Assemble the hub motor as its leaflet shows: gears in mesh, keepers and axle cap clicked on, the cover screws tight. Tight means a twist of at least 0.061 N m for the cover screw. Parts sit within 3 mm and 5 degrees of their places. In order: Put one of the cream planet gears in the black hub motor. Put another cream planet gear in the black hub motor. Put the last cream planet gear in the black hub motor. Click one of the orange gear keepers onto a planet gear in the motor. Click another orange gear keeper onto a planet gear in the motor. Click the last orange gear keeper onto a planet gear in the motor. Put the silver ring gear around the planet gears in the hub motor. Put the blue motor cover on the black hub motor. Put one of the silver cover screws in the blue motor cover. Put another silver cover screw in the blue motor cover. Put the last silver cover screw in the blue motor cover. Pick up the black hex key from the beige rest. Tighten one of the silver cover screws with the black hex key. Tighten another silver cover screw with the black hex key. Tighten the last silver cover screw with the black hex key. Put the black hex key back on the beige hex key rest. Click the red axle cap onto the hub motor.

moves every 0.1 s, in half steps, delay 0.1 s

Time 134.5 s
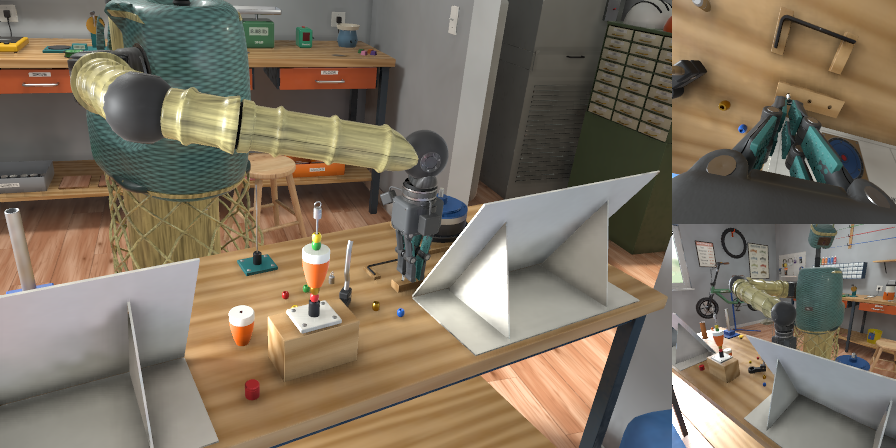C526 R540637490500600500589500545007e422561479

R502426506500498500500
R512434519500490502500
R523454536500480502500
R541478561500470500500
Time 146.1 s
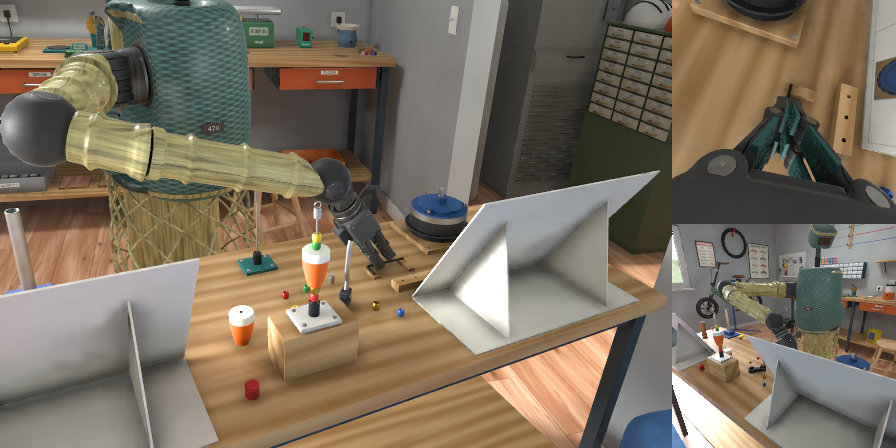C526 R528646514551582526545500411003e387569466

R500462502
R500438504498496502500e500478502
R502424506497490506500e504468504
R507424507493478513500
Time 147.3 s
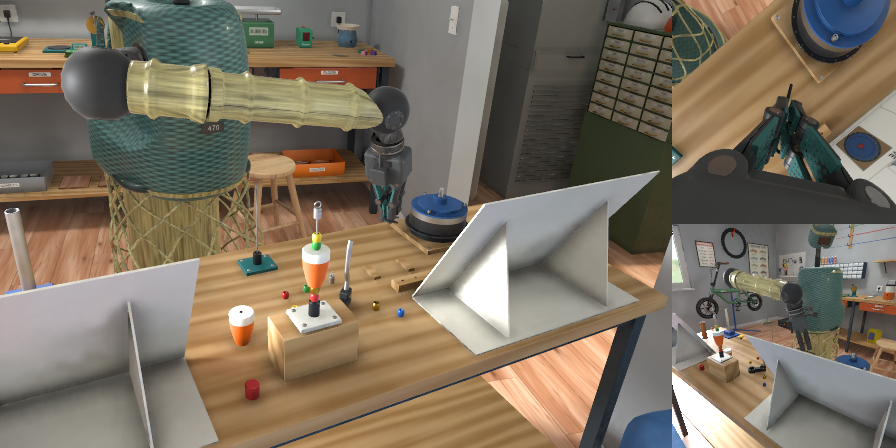C526 R532621520511597522590500456003e411551476

R511488517471450508500
R512486519470450504500
R514486519470450500500
R514486519470450496500
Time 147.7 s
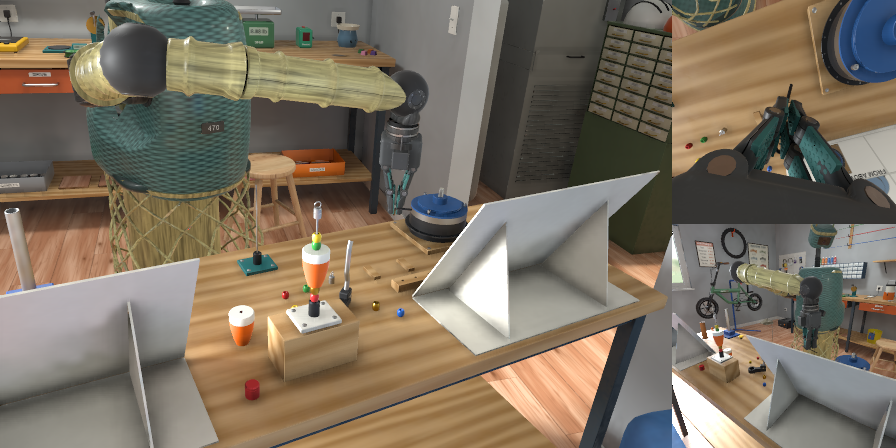C526 R535619524500600502600500494003e423543483

R512488519472450496500
R513486517471450492500
R513486517473450490500
R514484519475450486500e497478508
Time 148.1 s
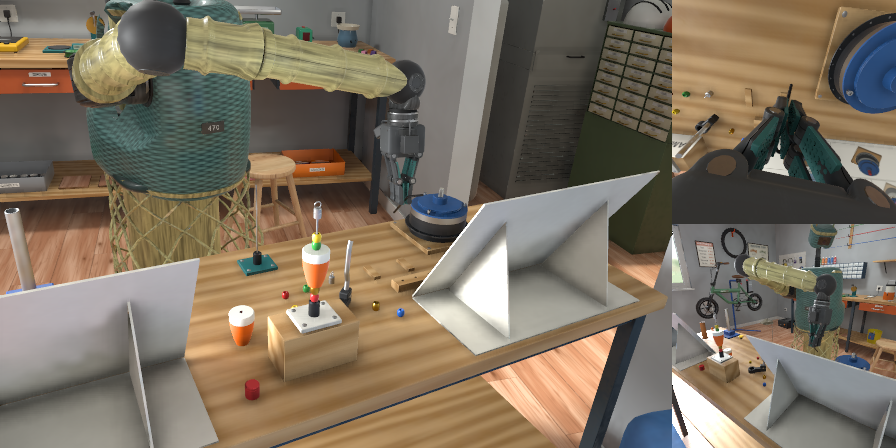C526 R538616528507598481595500532003e428535489

R514486519475450484500e488482501
R514486519476450482500
R514484519478450480500
R514486519482450477500
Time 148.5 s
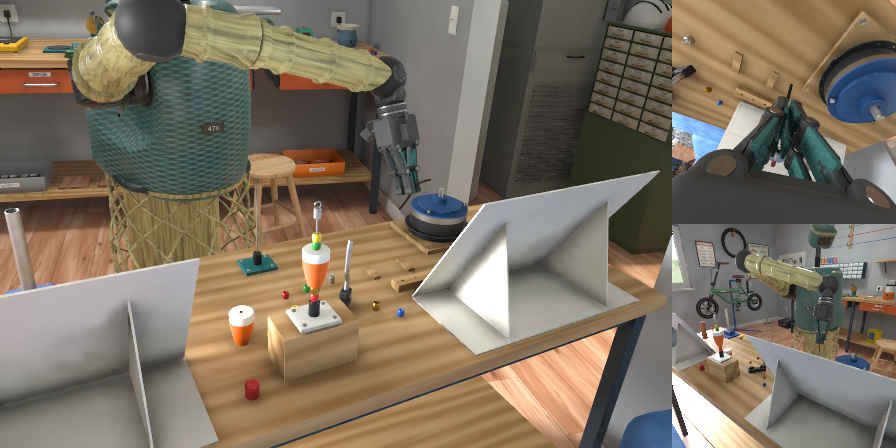C526 R541612532528591469575500566003e426530490

R514484519484450477500
R514484521486448475500e460512471
R516484521490448473500e455526464
R514486521492450471500e453532462
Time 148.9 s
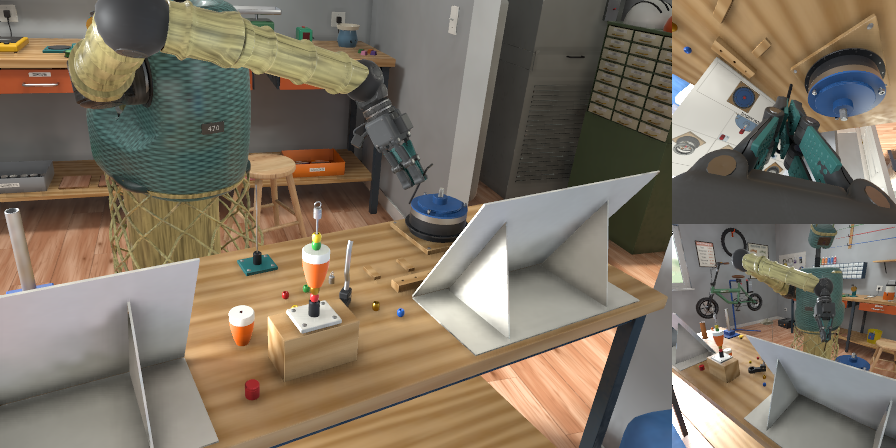C526 R544610536550581471549501587003e419530486

R514486519496450470500e451540460
R512488519498452472500e451548460
R509496517500458476500e459552465
R509518511501468482500e474554472
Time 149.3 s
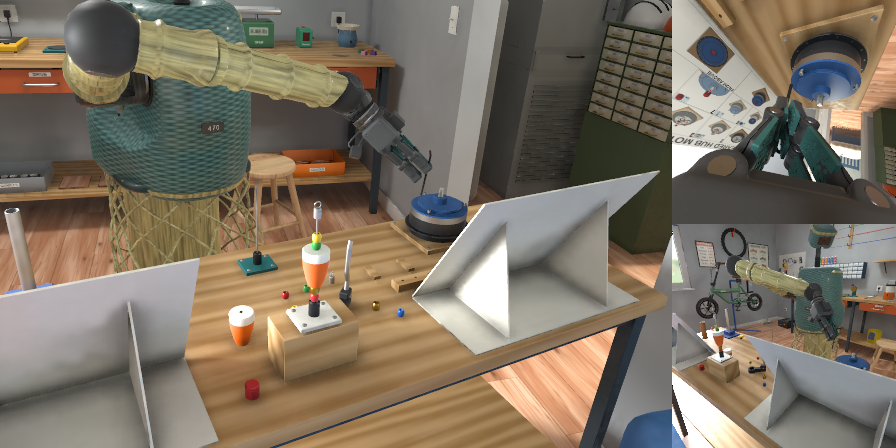C526 R548606541576565493508501600003e409537479

R506536505503480488500e488558479
R504536502e497546486
R500524500
R500512500500500500500
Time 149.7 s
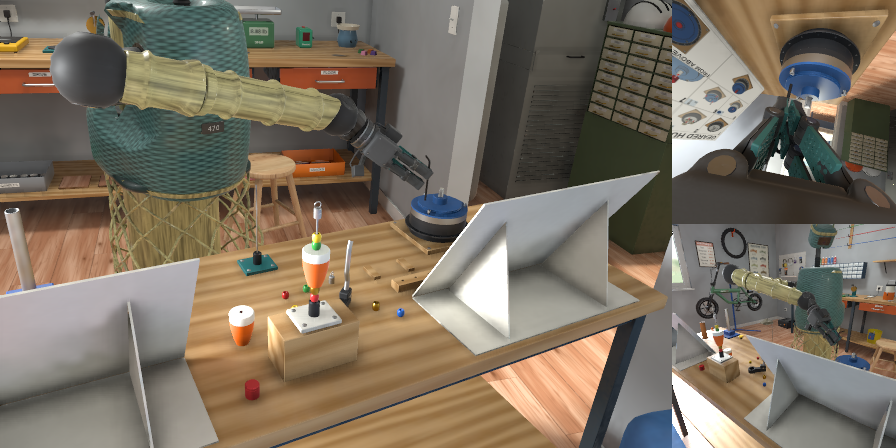C526 R549612543582557507492500600003e406548474

R500504500
hold
hold
R504504500
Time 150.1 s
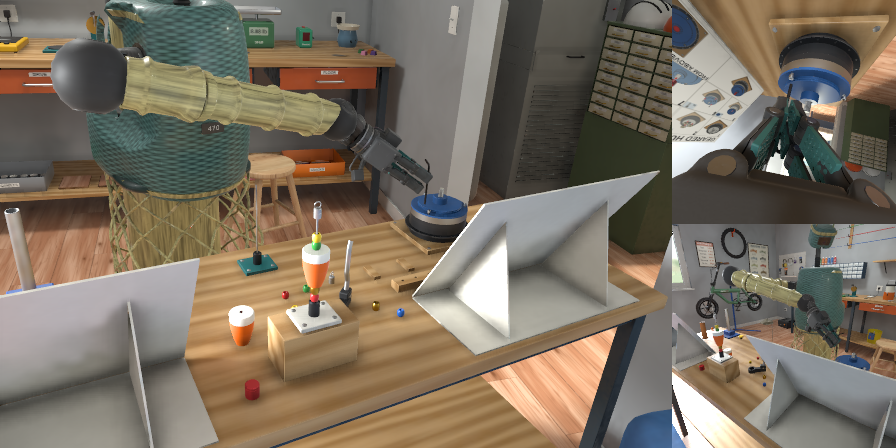C526 R549613543582557507492500600003e406549474

R508508499
R508510497
R506508498
hold
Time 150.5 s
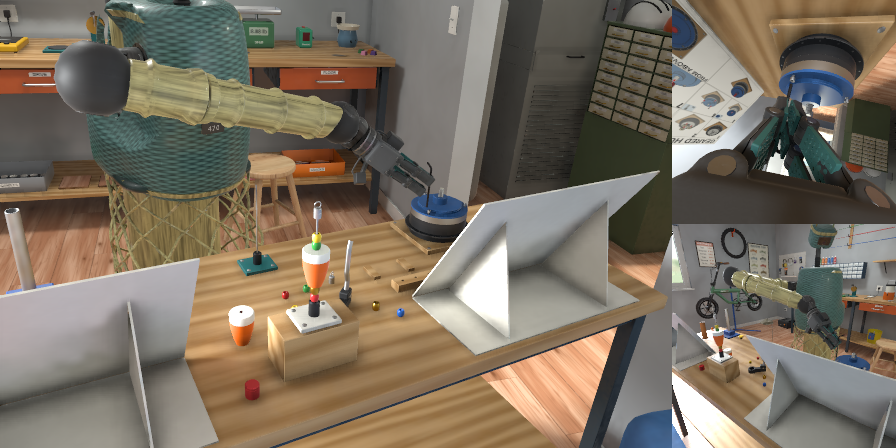C526 R550615542582557507492500600003e407550474

hold
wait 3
R500502502
R502504502
R502506502
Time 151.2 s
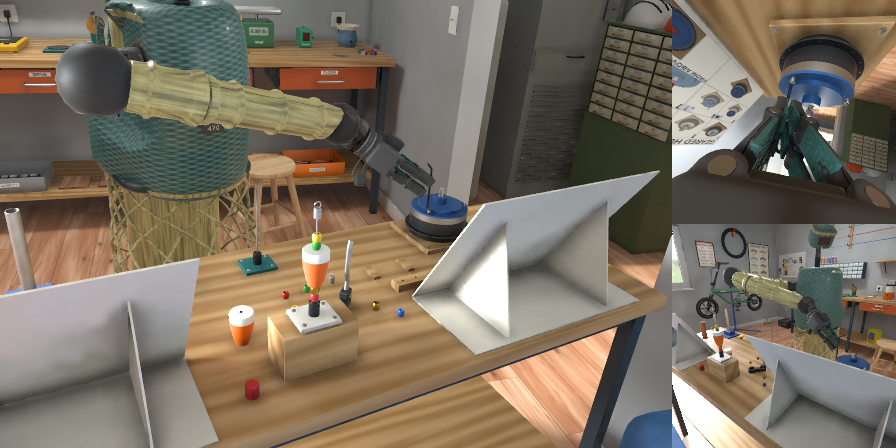C526 R551616542582557507492500600003e407551474

R502506502
R504506504
hold
R504502502
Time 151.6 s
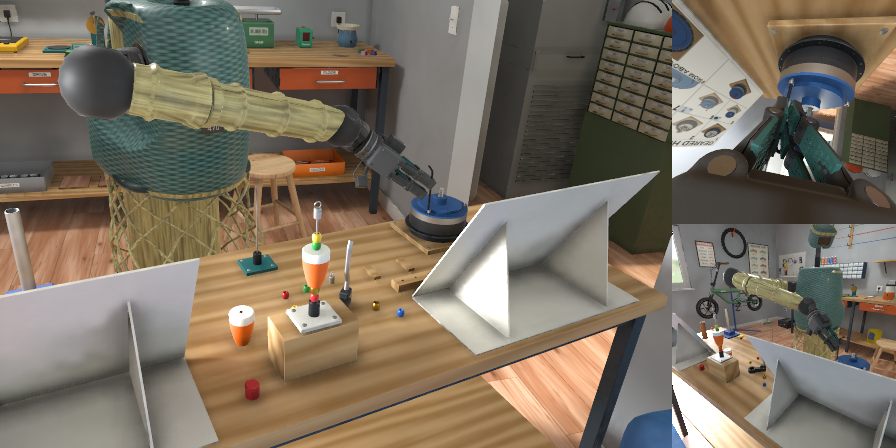C526 R551617543582557507492500600003e408552474

R504502502
R504502502
R504502502
R504504502
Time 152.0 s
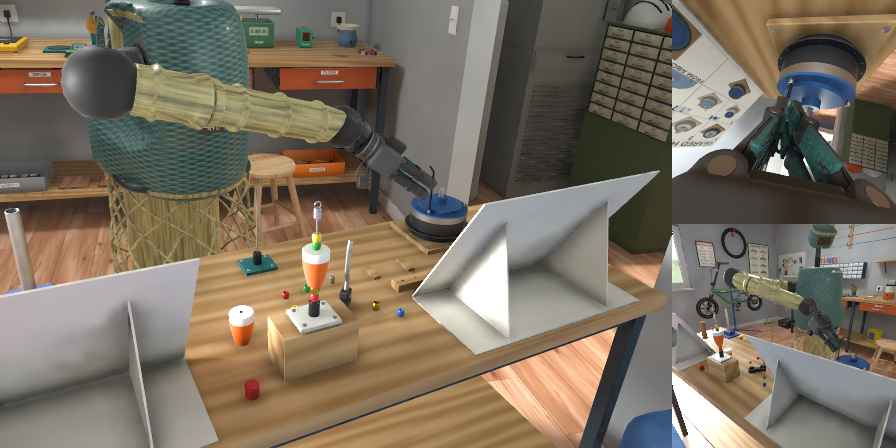C526 R552617543582557507492500600003e409552475

R504504502
hold
R502506500
R500506498
hold
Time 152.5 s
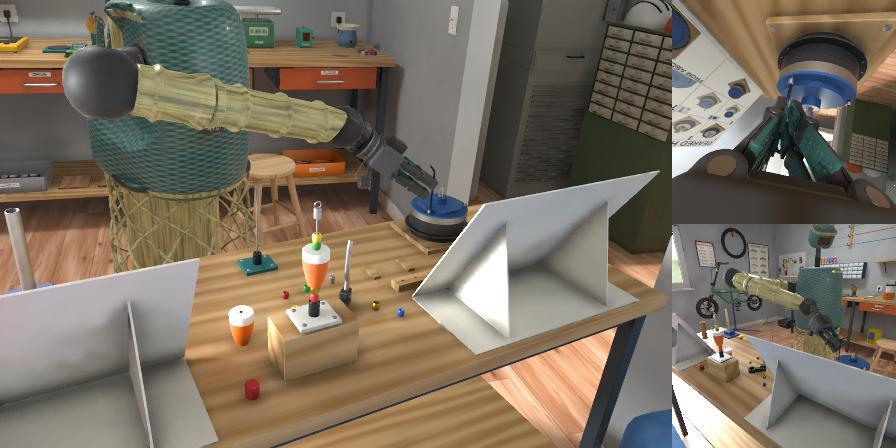C526 R552617543582557507492500600003e410552475

hold
R498506498e500504500
hold
hold
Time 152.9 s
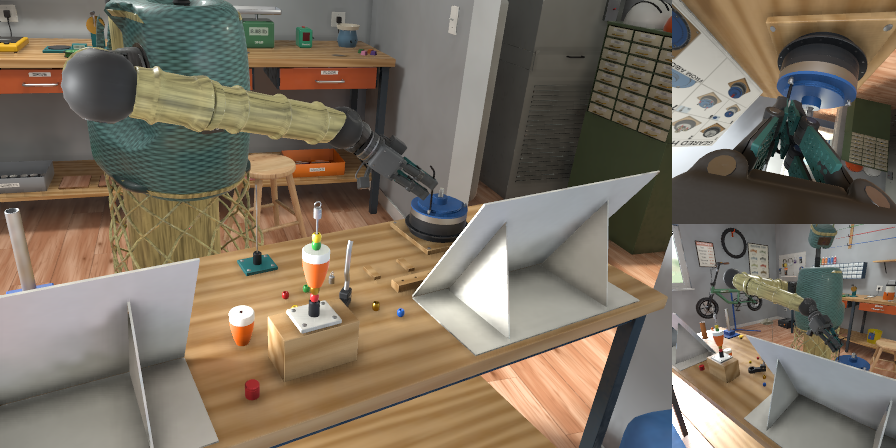C526 R552617543582557507492500600003e409553474

hold
R500506500
hold
hold
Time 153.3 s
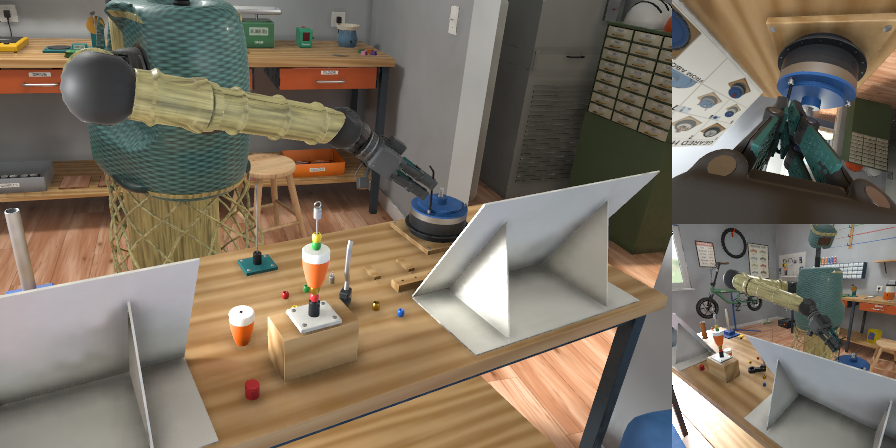C526 R552617543582556507492500600003e409554474

R500504500
R500500500
R500496500
R498490500
R492486499
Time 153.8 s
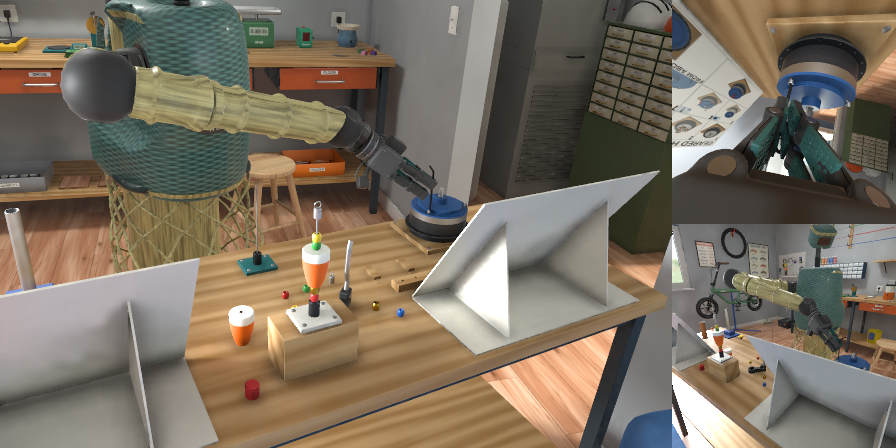C526 R552617543582557507492500600003e409552475

R486486497
R486488497
R488490499
R492494499
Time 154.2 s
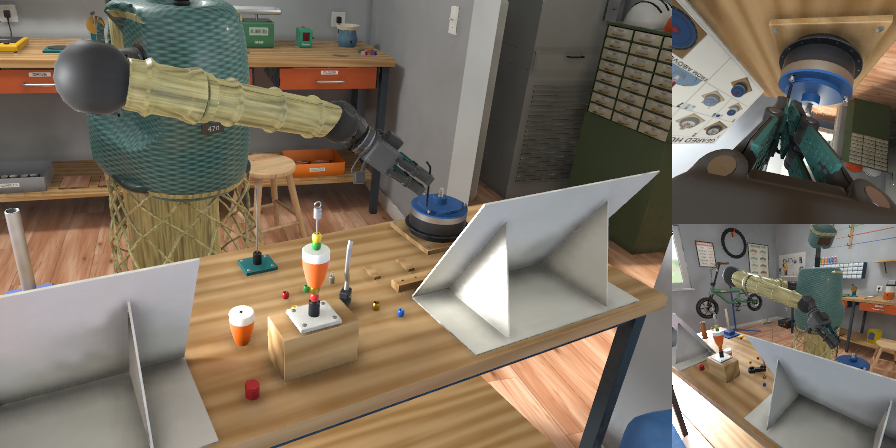C526 R550615543582557507492500600003e406549474

hold
hold
hold
hold
R504504502
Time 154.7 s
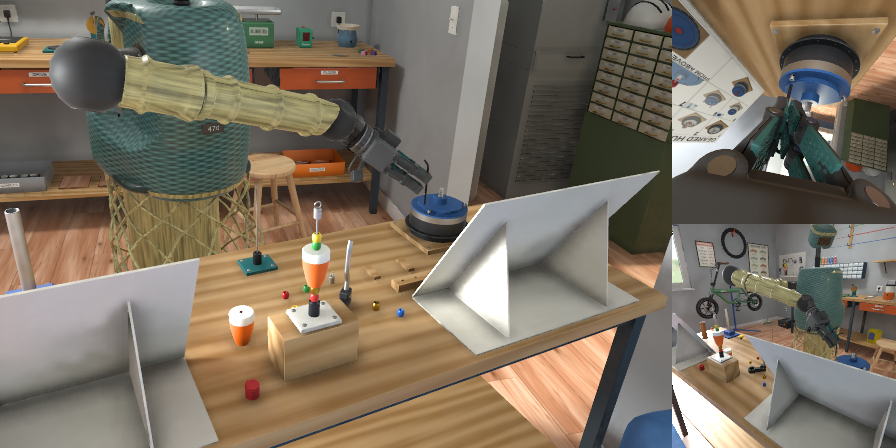C526 R548614542582557507492500600003e405549474

R508508501
R510510499
R508508499e506512500
R504504502e506514500
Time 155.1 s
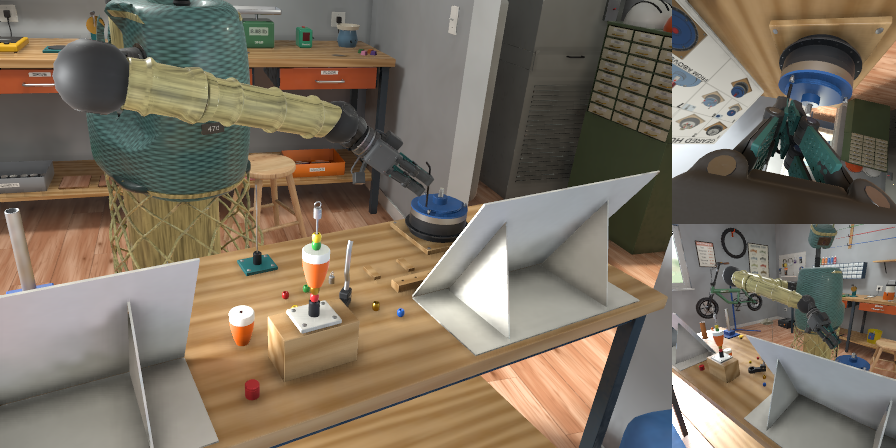C526 R550615542582557507492500600003e407550474

R502500502e502504500
hold
hold
hold
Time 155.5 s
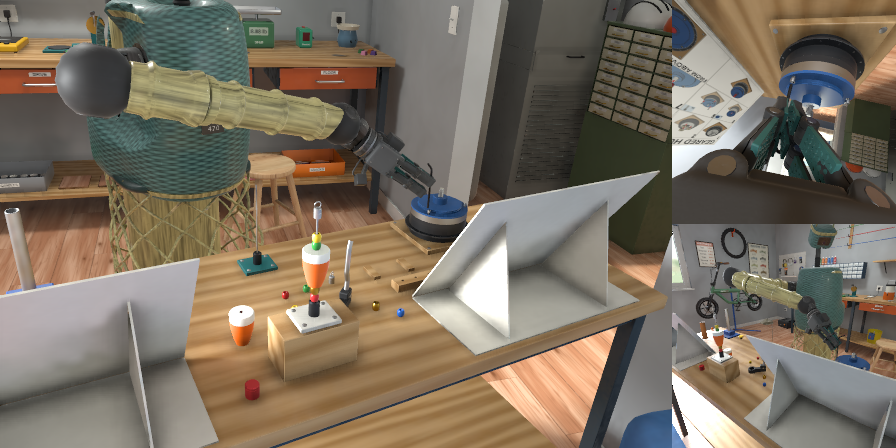C526 R551615542582557507492500600003e407551474

R500502502
R502504502
R502506502
R502506502
R502506502
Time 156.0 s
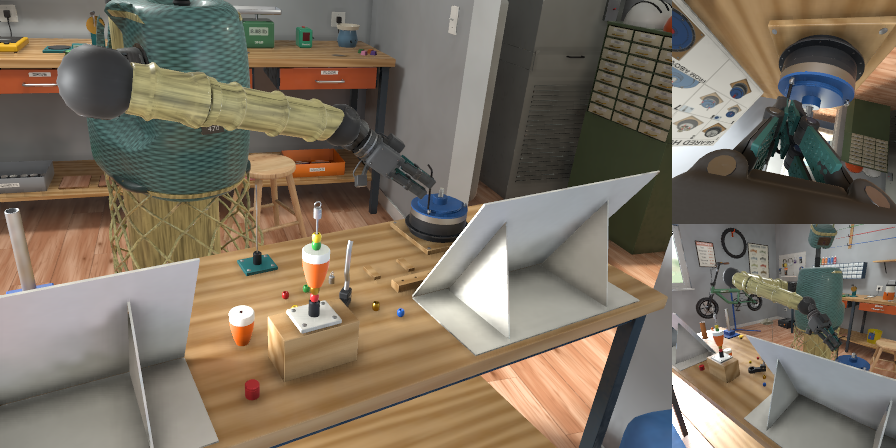C526 R551616543582557507492500600003e408551474

R502504502
R504502502
R504502502
R504502502
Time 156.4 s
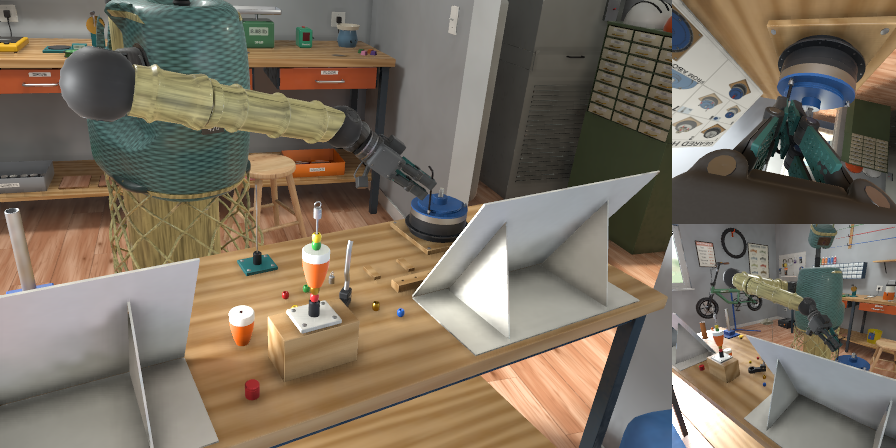C526 R552617543582557507492500600003e409552474

R504502502
R506504502
R506504502
R506504502
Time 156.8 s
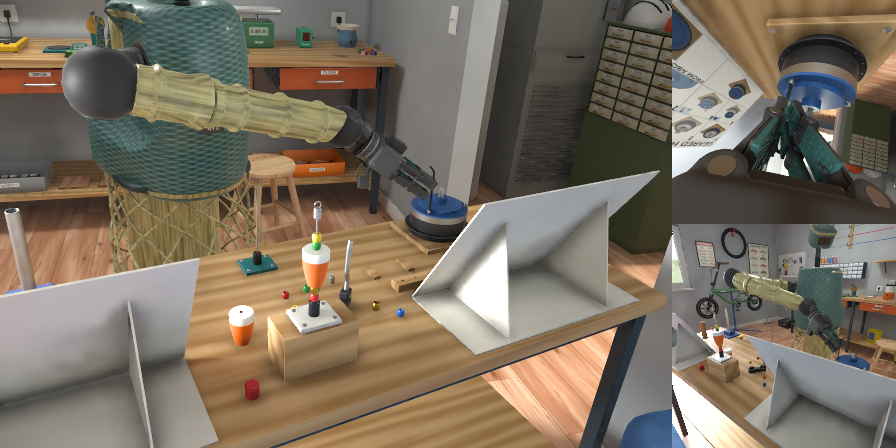C526 R552617543582557507492500600003e409552475

R506506502
hold
R500506500
R498506500
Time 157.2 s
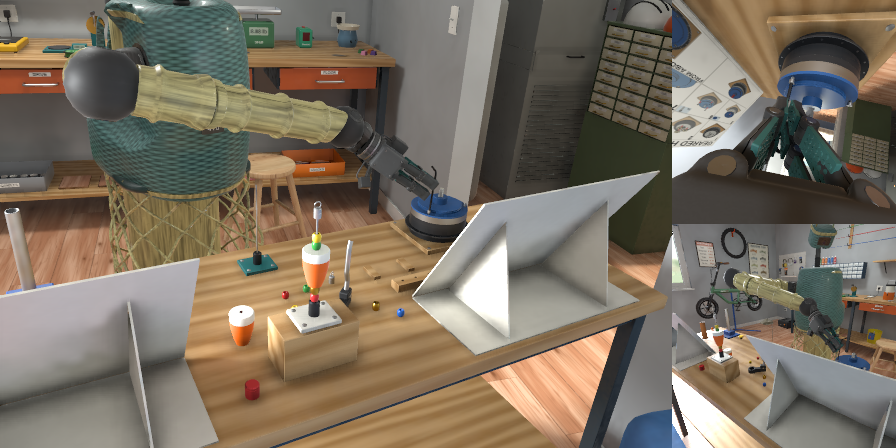C526 R553617543582557507492500600003e410552475

hold
hold
R498500500
hold
R498502500
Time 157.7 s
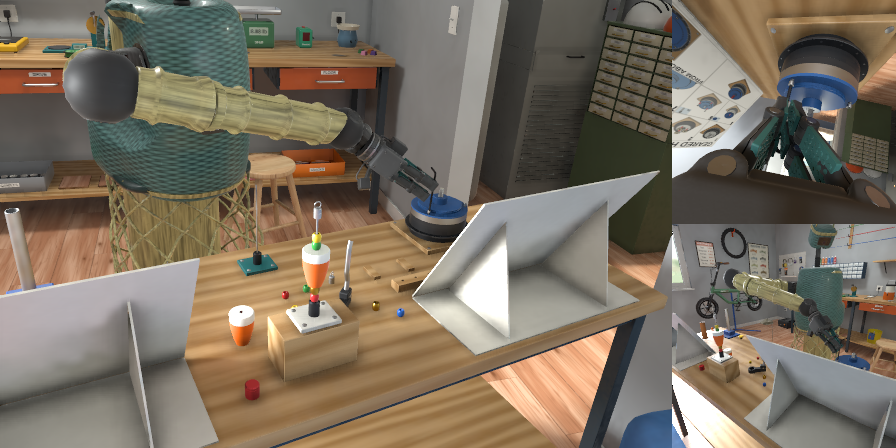C526 R553618543582557507492500600003e410553475

hold
R498502500
hold
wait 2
R500504502
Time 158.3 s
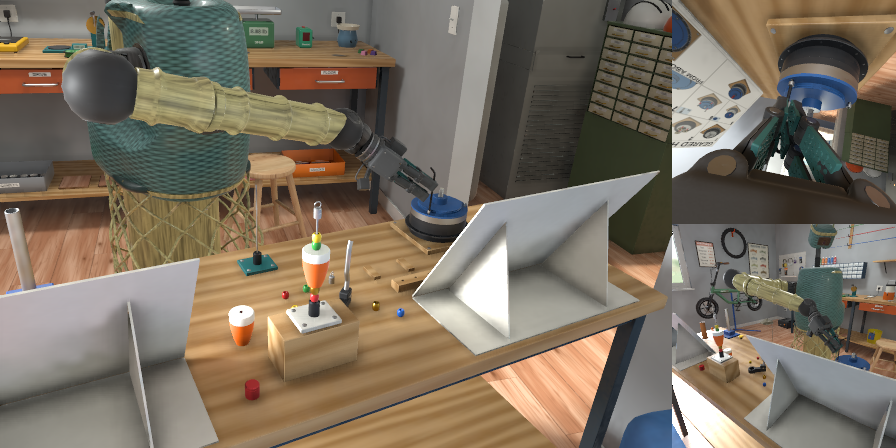C526 R552618543582557507492500600003e409553474

hold
R500506500
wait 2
R500504500
R500502502500500502528
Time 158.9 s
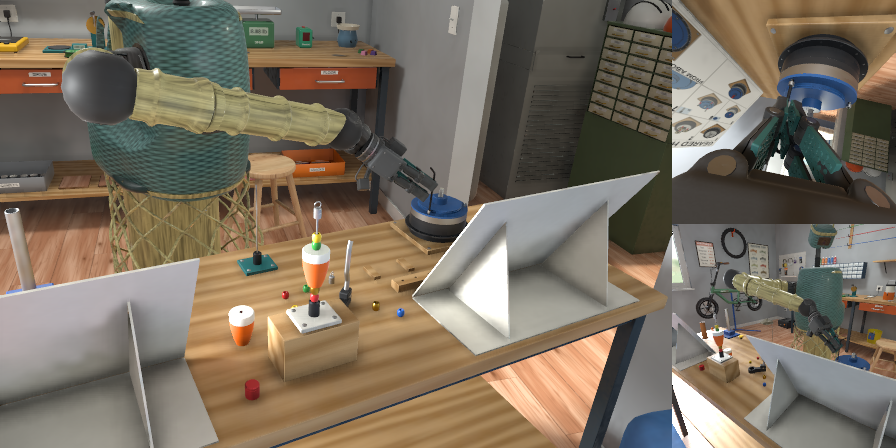C526 R552618543582557507492500600003e409554474

hold
hold
hold
R498498498
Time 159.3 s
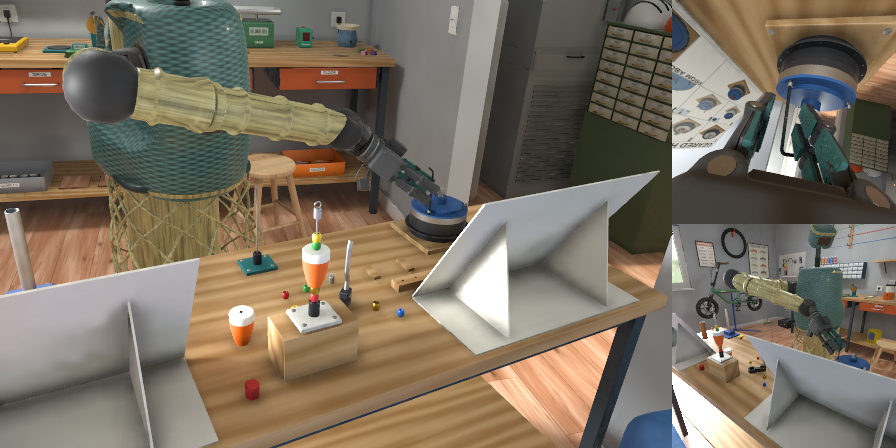C526 R552618543582557507492500600034e409553475

R488494497e488500495
R474488498500500500506e477496492
R464484497500504502500e473484492
R464480497498510506500e480474498
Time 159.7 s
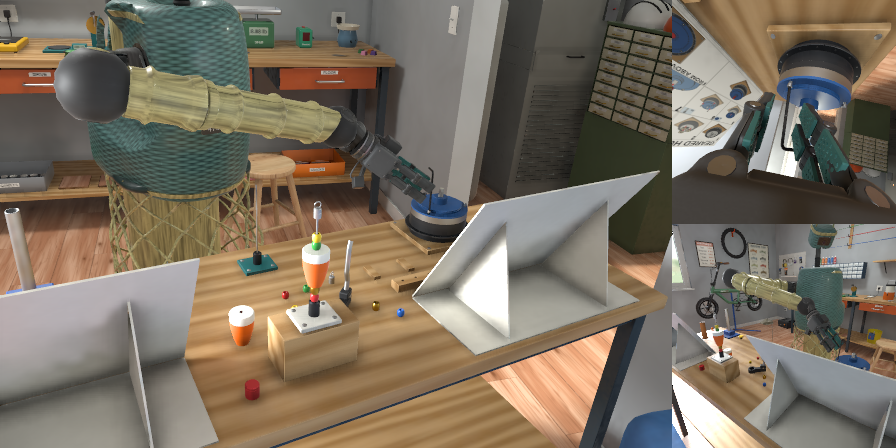C526 R549617543582557507492500600035e407553474

R482480499499522514500e509456513
R502482500502534522500e545442534
R516480501502548530500e570430550
R518476499507558536500e583428563
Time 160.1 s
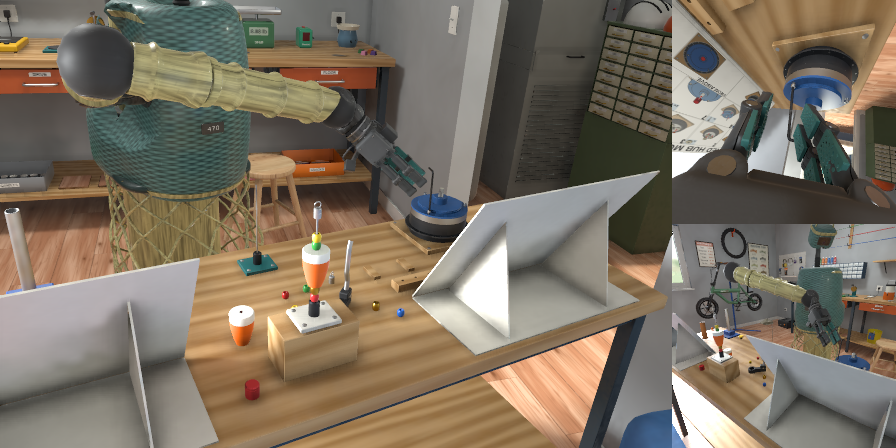C526 R545613542576565495508499600040e408544476

R516474501511560537503e584436569
R516474501513562537497e580450568
R518474503517562535500e575470562
R519474507521562530497
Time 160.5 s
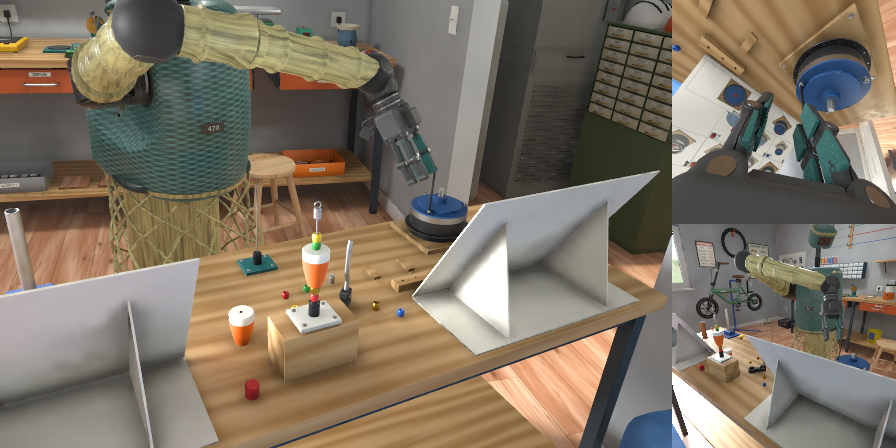C526 R549607541544585471555499583037e425531489

R517476507526562528500
R516474505528560526500
R516474503530558522500
R516476505529556516500
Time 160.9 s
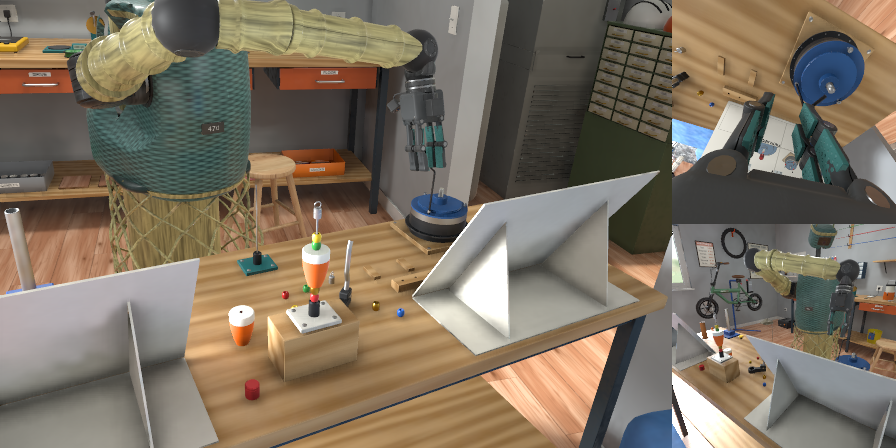C526 R552601542513596477587500550036e438530499

R514480503527550512500
R512482503525542508503
R508492501518532505500
R506502502514522501497
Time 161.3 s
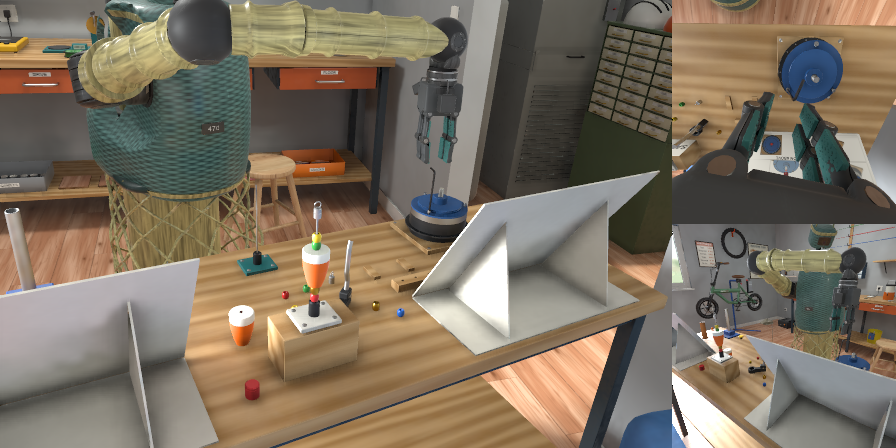C526 R555597543500600495599500516039e444534502

R504510502508512499500
R502514502502504500500
hold
R500502500500500500500
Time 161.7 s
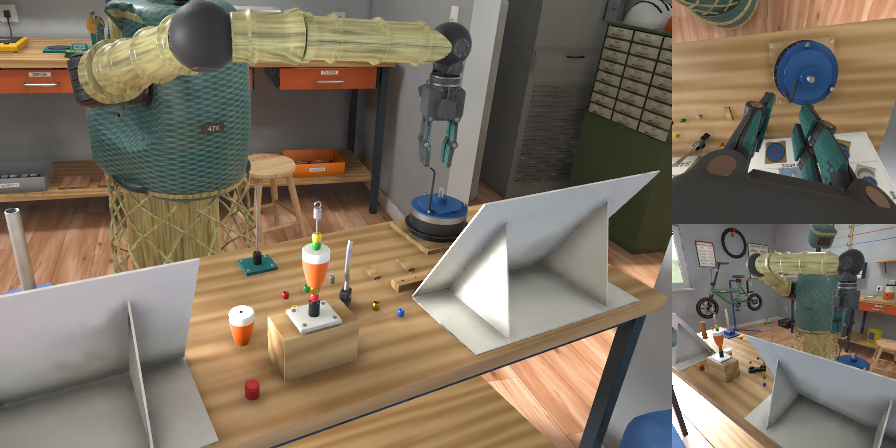C526 R556599543500600500600500508034e444536501

hold
hold
hold
hold
R500510502500500500505
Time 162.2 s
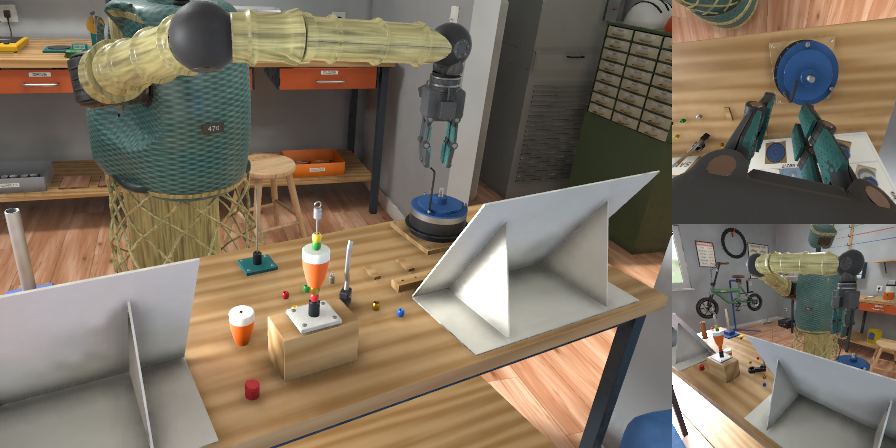C526 R556599543500600500600500508034e444537501

R500522502
R500530502
R500532502
R500526504
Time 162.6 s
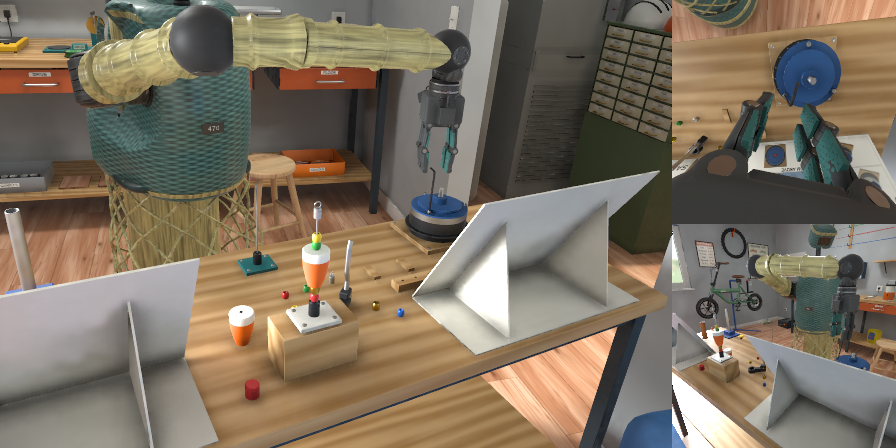C526 R556603543500600500600500508039e444539501

R502516502
hold
R500500500500500500504
R498498500500500500461
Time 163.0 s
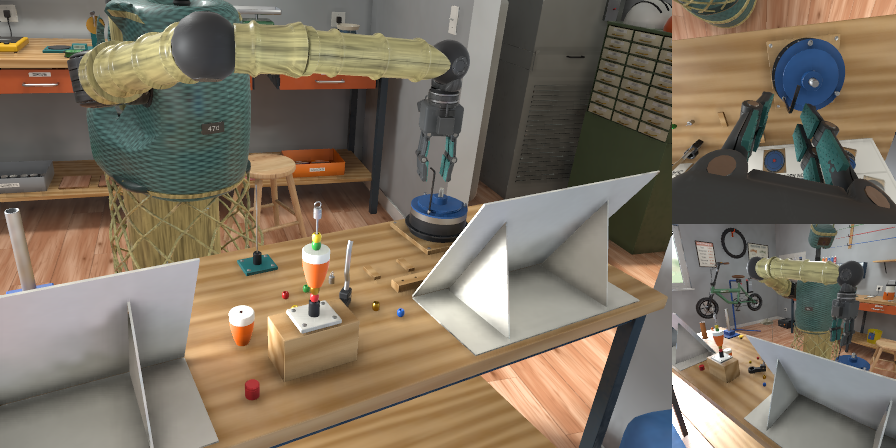C526 R557607543500600500600500508039e445541500

hold
R500500502
hold
hold
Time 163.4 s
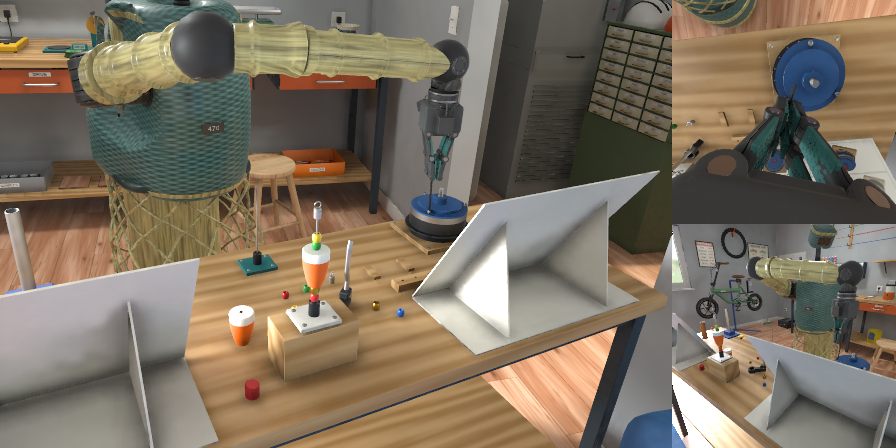C526 R556607543500600500600500508003e445540500

R500500500
hold
hold
R501500490
R502502480500504500500
